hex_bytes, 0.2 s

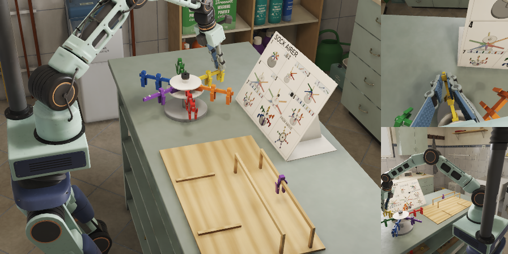R 112 986 1905, 27 94 21, 62 0 -79, 14. Base. Camera 1980, 0 55 83, 100 0 0

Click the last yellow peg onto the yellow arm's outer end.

80480380780F7EA802CBB800800800
